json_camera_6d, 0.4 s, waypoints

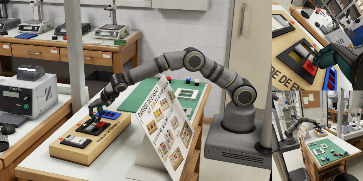R -173 130 1571, 0 93 38, -91 -16 38, 0, tips 11 32 104, 17 42 103, 4 44 104. Base. Camera 793, 0 -93 -38
{"arm": {"position": [-0.173, 0.130, 1.571], "rotation": [-0.407, 0.345, -0.846, -0.913, -0.158, 0.375], "gripper": 0.000, "thumb": [0.011, 0.032, 0.104], "index": [0.017, 0.042, 0.103], "middle": [0.004, 0.044, 0.104]}, "base": [0.000, 0.000, 0.000]}

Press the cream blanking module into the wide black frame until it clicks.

{"arm": {"position": [-0.173, 0.142, 1.576], "rotation": [-0.397, 0.357, -0.845, -0.918, -0.142, 0.371], "gripper": 0.000, "thumb": [0.013, 0.033, 0.103], "index": [0.017, 0.045, 0.105], "middle": [0.004, 0.045, 0.105]}, "base": [0.000, 0.000, -0.001]}
